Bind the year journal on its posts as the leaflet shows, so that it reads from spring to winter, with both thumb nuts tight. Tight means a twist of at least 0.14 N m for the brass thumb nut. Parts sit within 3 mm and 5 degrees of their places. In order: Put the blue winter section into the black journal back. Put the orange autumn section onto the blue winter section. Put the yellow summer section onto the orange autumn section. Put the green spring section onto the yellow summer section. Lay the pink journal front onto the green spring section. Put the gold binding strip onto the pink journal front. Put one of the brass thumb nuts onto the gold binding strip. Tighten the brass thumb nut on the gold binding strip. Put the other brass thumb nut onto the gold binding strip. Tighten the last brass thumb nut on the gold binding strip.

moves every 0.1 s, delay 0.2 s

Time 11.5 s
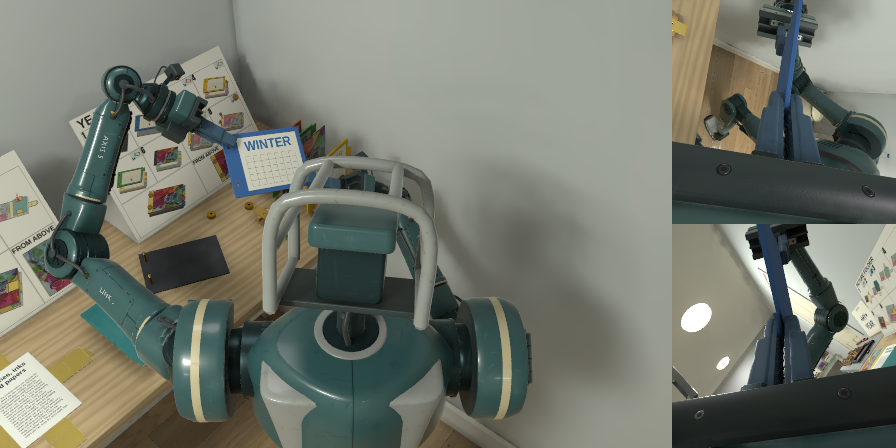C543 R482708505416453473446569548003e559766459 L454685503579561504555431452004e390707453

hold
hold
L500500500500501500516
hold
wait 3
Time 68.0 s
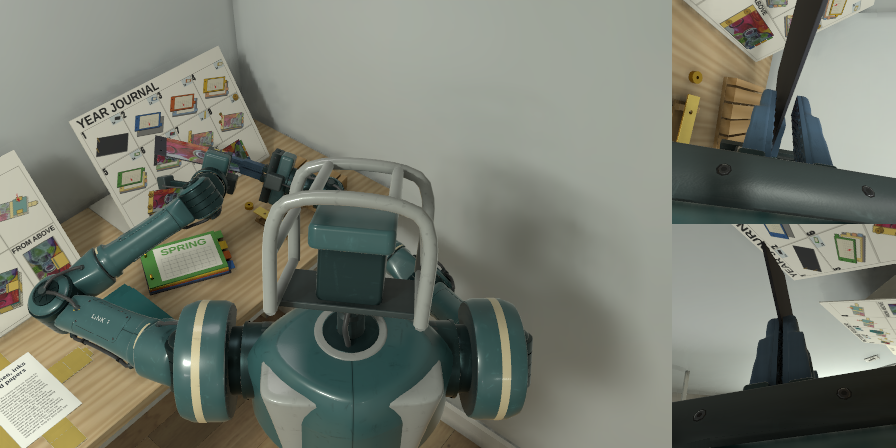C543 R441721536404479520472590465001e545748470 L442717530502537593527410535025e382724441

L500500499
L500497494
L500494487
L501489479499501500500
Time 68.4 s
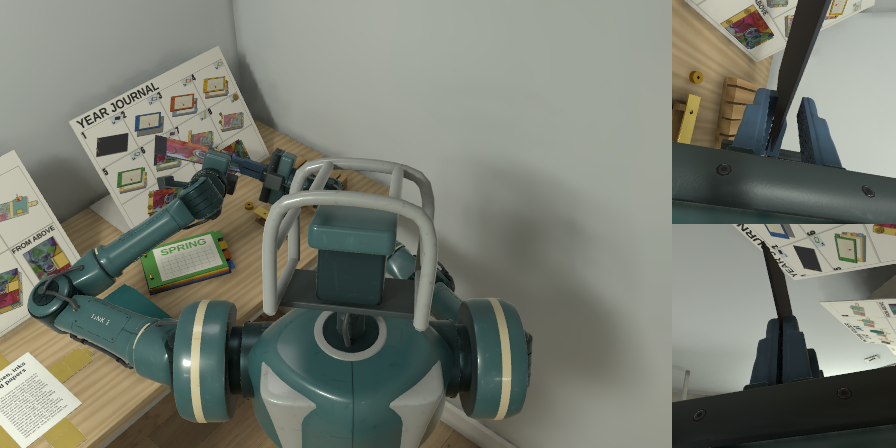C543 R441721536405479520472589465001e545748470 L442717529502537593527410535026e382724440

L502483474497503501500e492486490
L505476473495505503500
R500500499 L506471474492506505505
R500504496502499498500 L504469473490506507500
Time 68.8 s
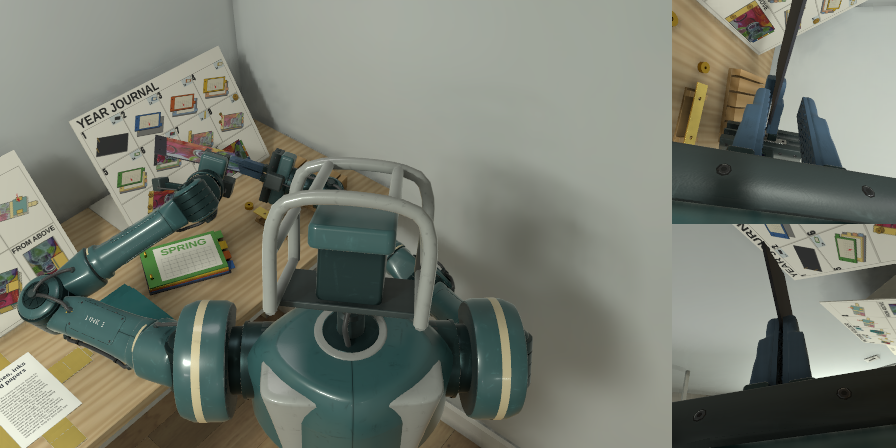C543 R441721536404479520472590465001e545748470 L443710519505540591530412537026e379719437

R499508492504498496500 L500469472490504510509
R498514486507496493500 L496477474491500512500
R497519480510495491500 L494486477493496513505
R496523477512494489500 L494496484495493512500
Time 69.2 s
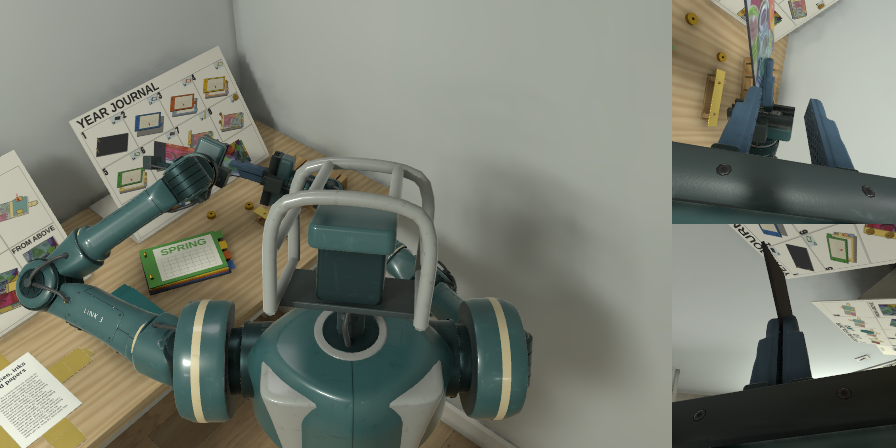C543 R441725533403483517478593469001e547749471 L443698507503553585543423546039e381711442

R496524475513493488500 L496503490496492510500e508484510
R496525475513493487500 L498505496497493507500e504485505
R497525475513493487500 L499504498499496504500e502490501
R497526476513493488500
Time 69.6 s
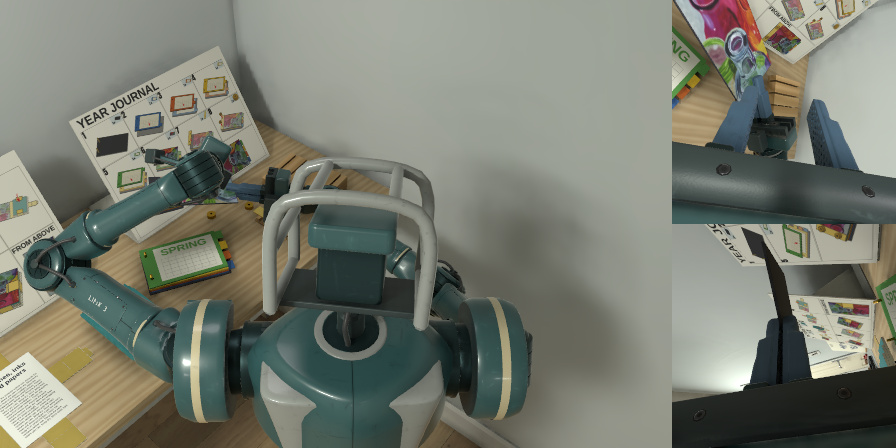C543 R440735523400497506497599486001e552750471 L441698502487557581549433555044e384704446

R497525477512493489500
R497523482509495491500
R498520488506496494500
R499515494503498497500
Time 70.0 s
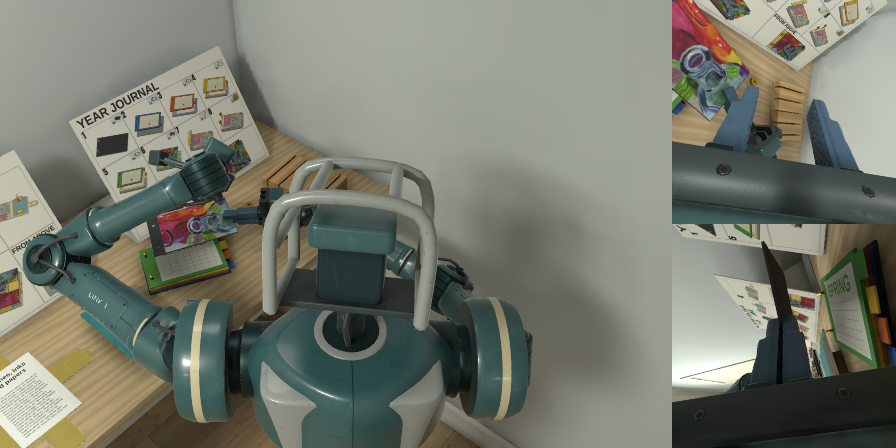C543 R439747513401514498514599505001e555749472 L441698502485557581549433556044e384703446

R500509497
R500504499
R500501500500500500500
R500500500
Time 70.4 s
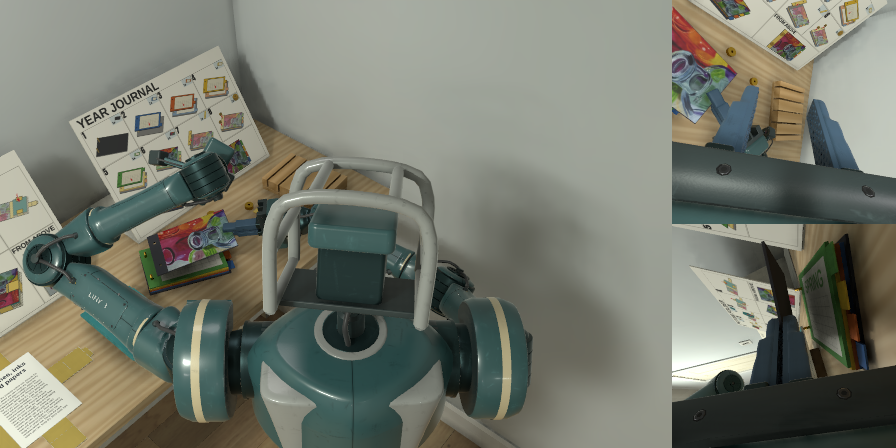C543 R439750512401516497516599506001e555751471 L441698502485557581549433556044e384703446

hold
R500500500
R497500499
R493500497501500499500
R489500495
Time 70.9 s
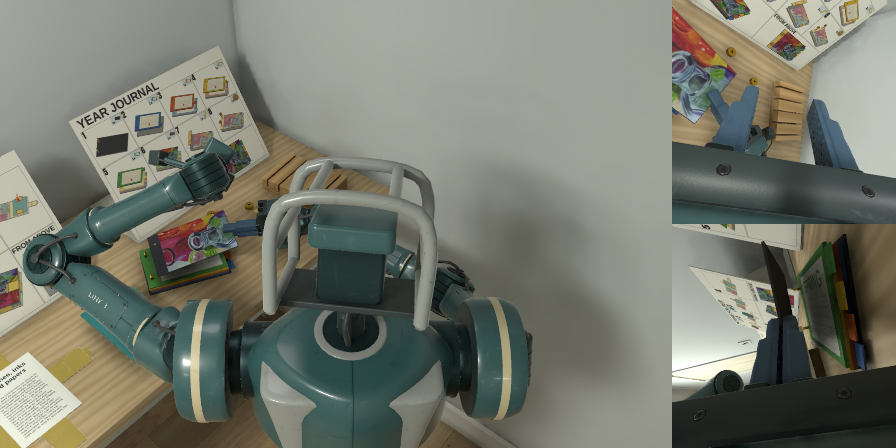C543 R438750512401516496516599507001e555750471 L441698502485557581549433556044e384703446

R487500494501500499500
R490502495501500499500
R494503497
R497504498
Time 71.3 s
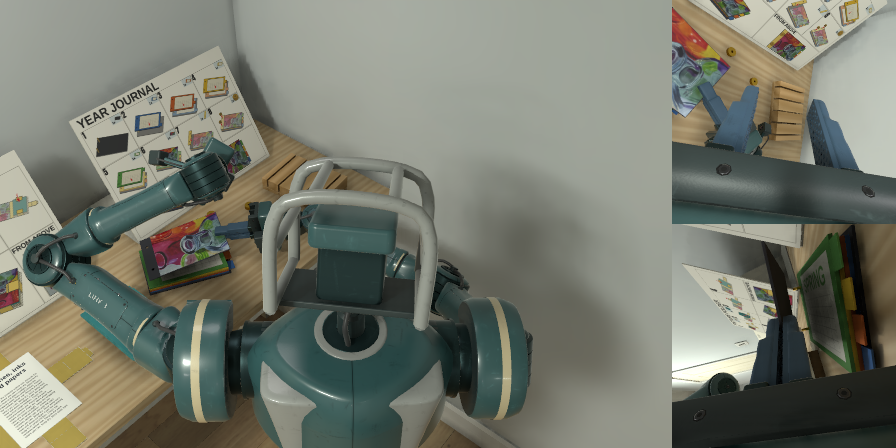C543 R434751510402518497517598508001e552749471 L441698502485557581549433556044e384703446

R499505499
R500506500
R500507500
R500506500
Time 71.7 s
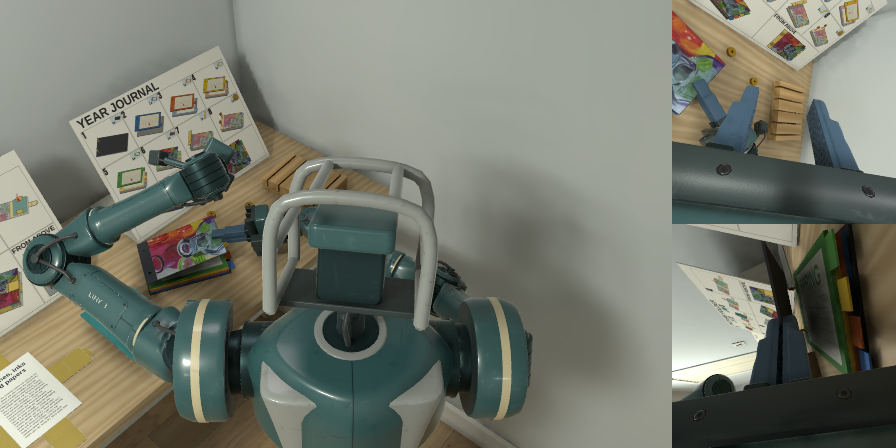C543 R433753509402518497517598509001e551750470 L441698502485557581549433556044e384703446

R500504500
R500502500
R500501500
hold
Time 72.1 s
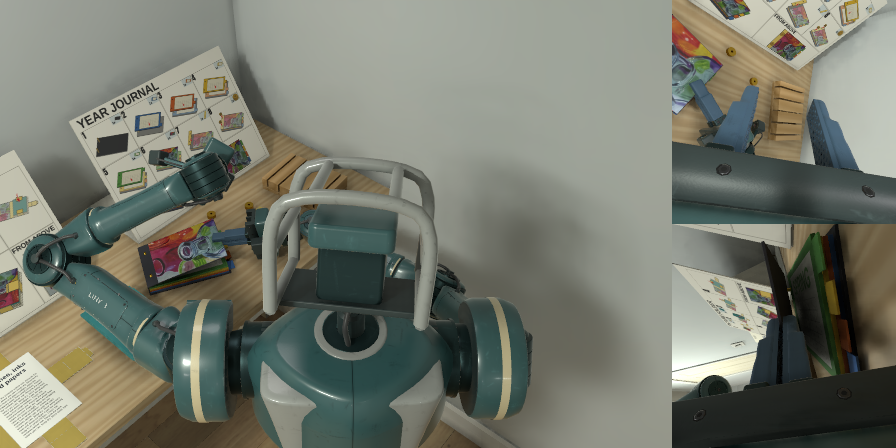C543 R433754509402518497517598509001e551751470 L441698502485557581549433556044e384703446

hold
R500500500500500500532
hold
hold
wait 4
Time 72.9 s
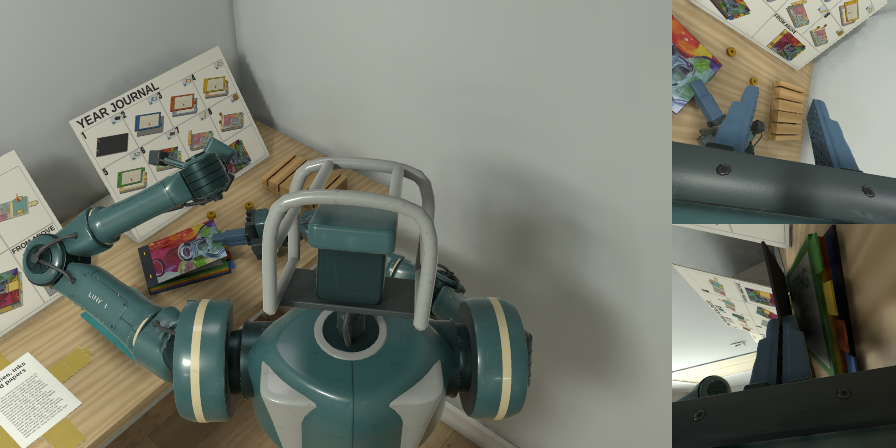C543 R433755509402518497518598508008e551751470 L441698502485557581549433556044e384703446

hold
hold
hold
hold
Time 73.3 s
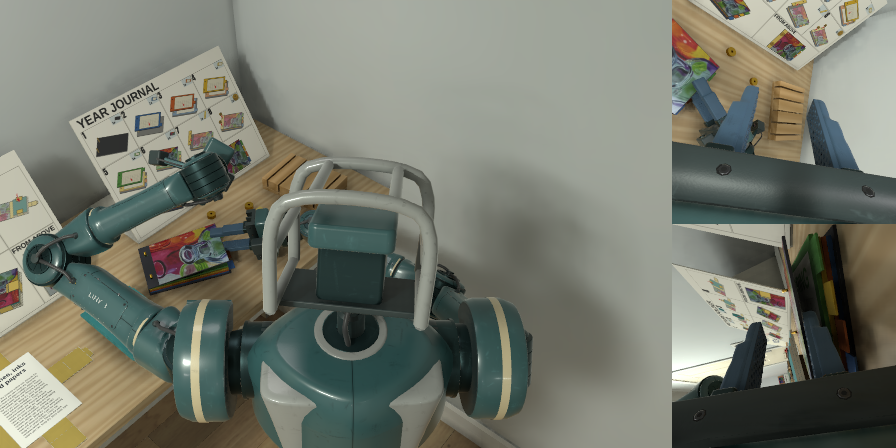C543 R433755509402518497517598508033e551751470 L441698502485557581549433556044e384703446

hold
R502500500
R505500501
R511500502
R516499502
R520495498e520504500 L500501502499500501500
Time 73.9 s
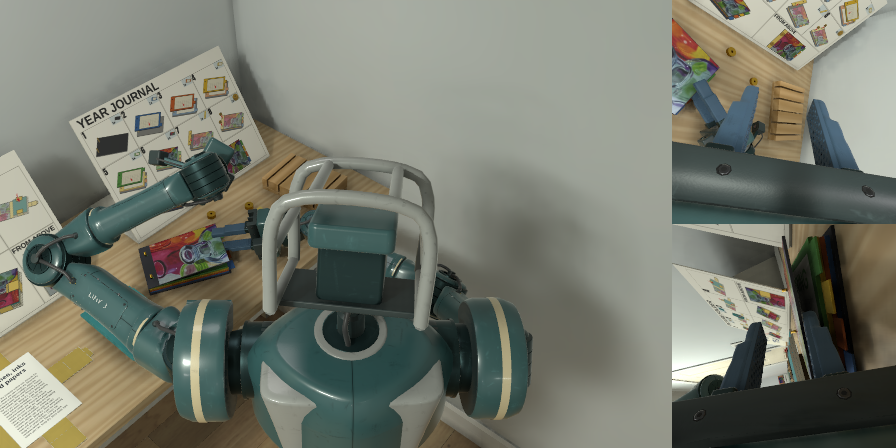C543 R435755509402518497518598508033e553752470 L441698502485557581549433556044e384703446

R522492493e525503500 L500504504498501502500e499496498
R522487484501500499500e531499501 L502512510496503504500e499496498
R521483473501500498500 L503520517494504507500e502499503
R519484461501500498500 L506531526492505511500
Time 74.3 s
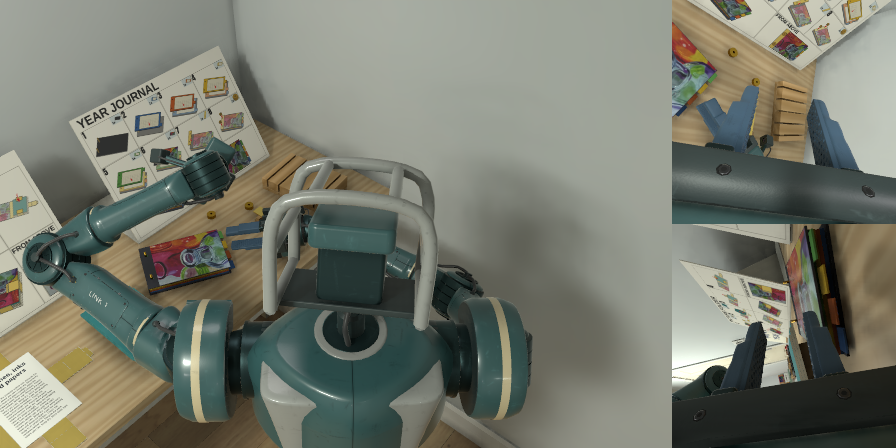C543 R444752507402518497518598509033e563752470 L441701504485559580552436557044e384702446

R518488453500500498500 L509539532491505513500
R516495449500499498500 L512543533490503514500
R515502448 L515543532490501514500
R514509449 L520543530490499514500
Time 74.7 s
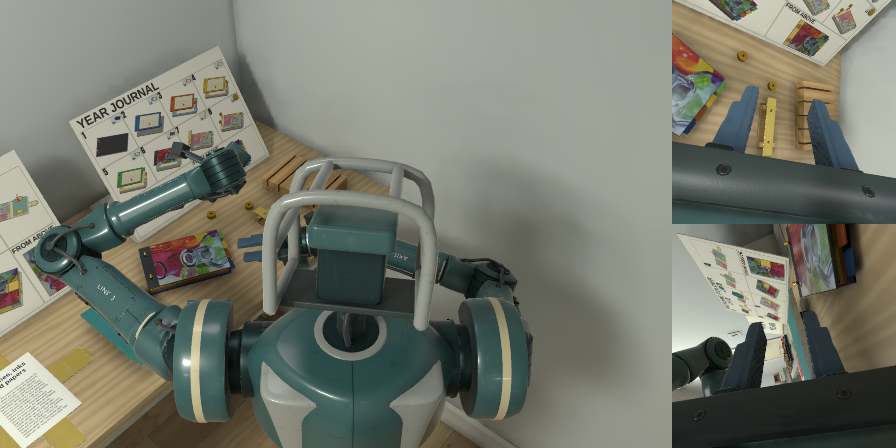C543 R452747489402521498521597510033e579746472 L445716516478566572565455561044e390706454

R512512451499499502500 L525542526491498514500e538495532
R510511456 L531540522491496515500e546481532
R509507465499499502500 L534535517491494515500e554477531
R505504479 L536532511491493514500e561478528
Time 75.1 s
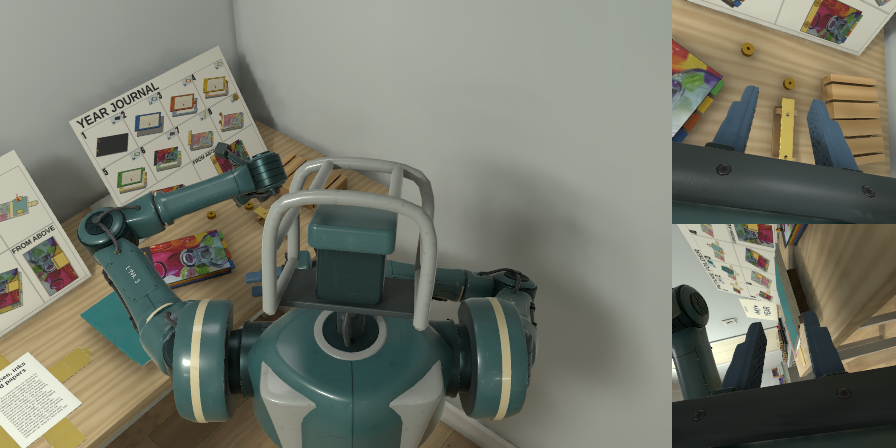C543 R458751469402520497520598509033e587753465 L455733528462569562570478568044e406704467

R502503491500500501500 L535528506492492511500e561480521
R500501496 L528523503495494508500e551486514
L518519500497496505500e534492507
L508514499
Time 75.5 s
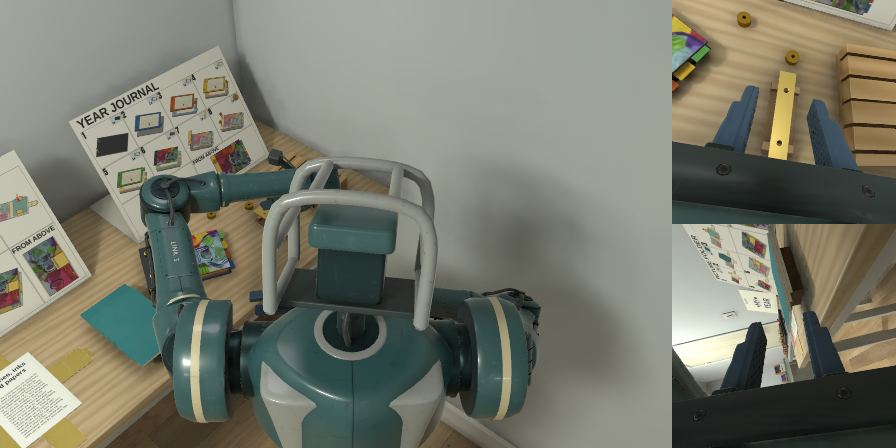C543 R459752463402518497518598509033e588758461 L469745531445567549565498576044e430696477

L503508500
L500504500500500500500
L500501500
hold
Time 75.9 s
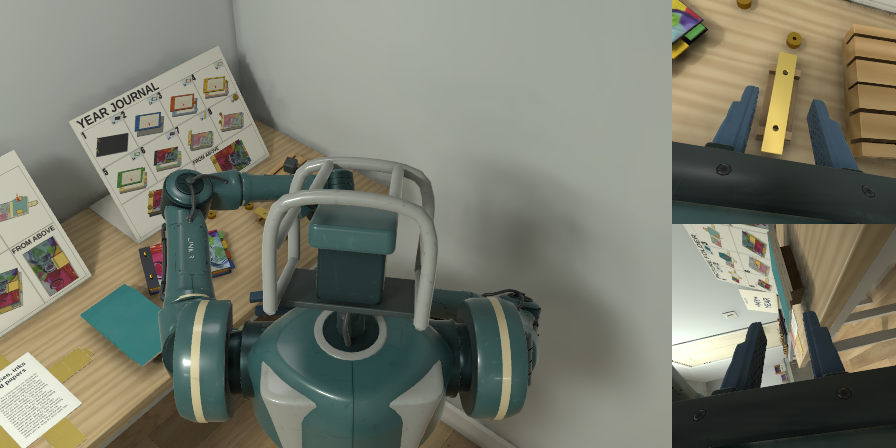C543 R459752463402518497518598509033e588758461 L470749531442567547564500577044e434696477

hold
L499503502
L497508504
L493514506
L491518507
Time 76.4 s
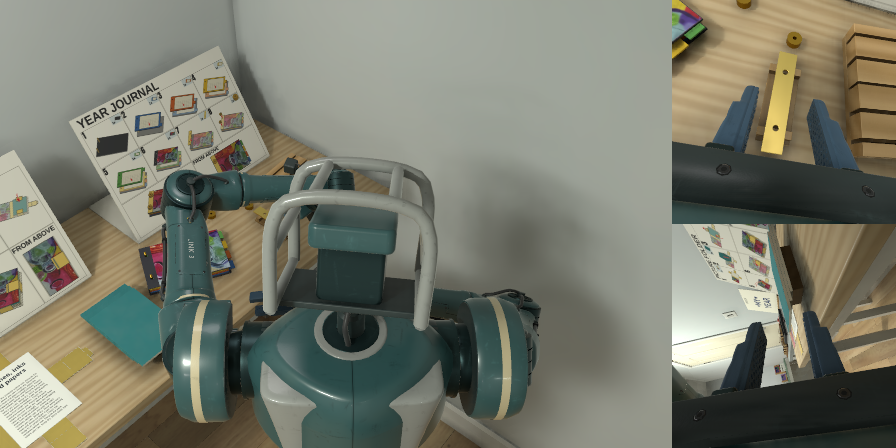C543 R459752463402518497518598509033e588758461 L470750532442567547564500577044e434697478

L491519507
L492518507
L494514505
L496511503
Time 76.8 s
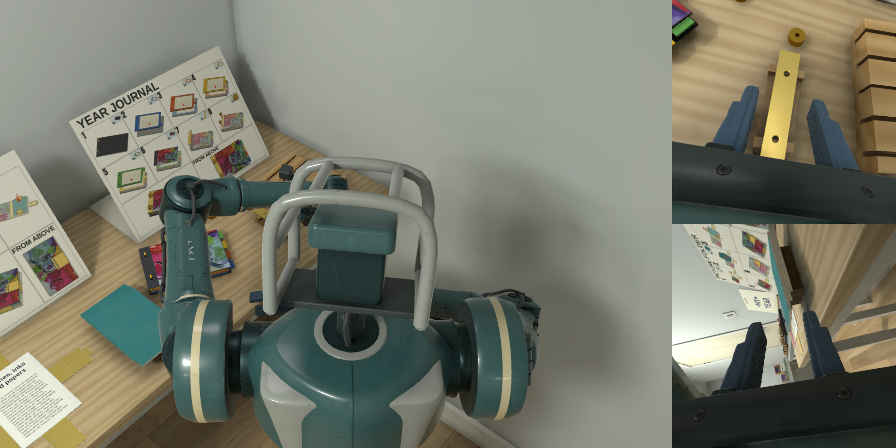C543 R459752463402518497518598509033e588758461 L467758535442567547563500577044e433701478

L498506502
hold
hold
L500500500499501500460
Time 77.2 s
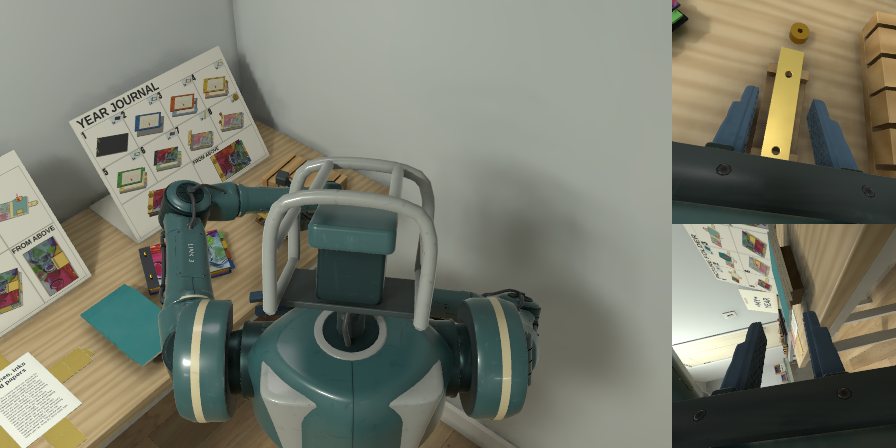C543 R459752463402518497518598509033e588758461 L465761536442567547563500577044e432703478

L500500500499501500460
L500500500500500499460
L501500500500500499465
L500500500500500500500
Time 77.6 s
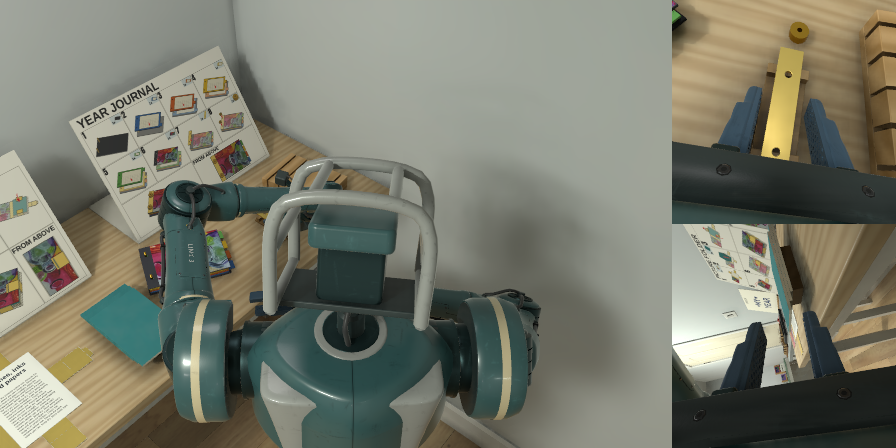C543 R459752463402518497518598509033e588758461 L465761536443567547564501577030e432703478

hold
hold
hold
L500496500
L500492499
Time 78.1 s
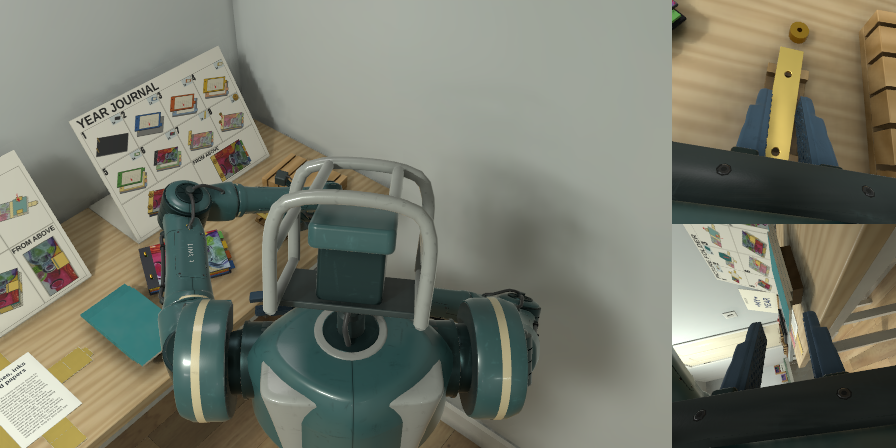C543 R459752463402518497518598509033e588758461 L465761536443567547564500577022e432703478

L495487496500501500500
L488485493500503500500
L479485487500505500500
L470487480500508500500
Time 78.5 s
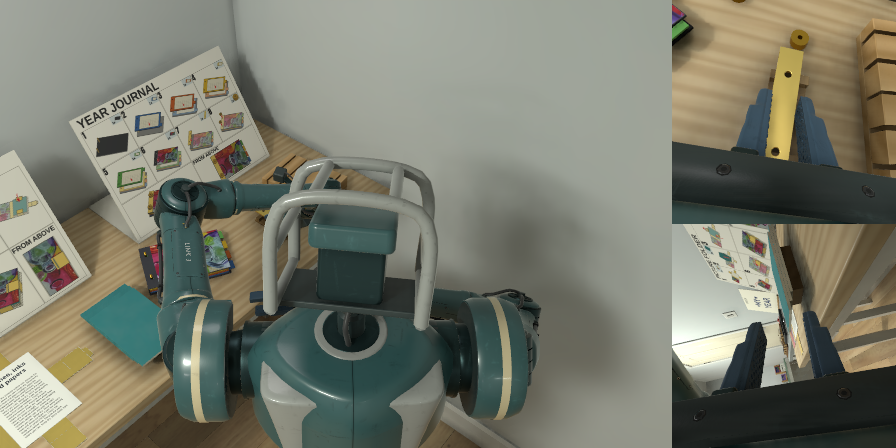C543 R459752463402518497518598509033e588758461 L463757534444567548566500575022e428700477

L461491475500510500500
L455495471500511500500e442490467
L454497469500511500500e442492460
L453497468500512500500
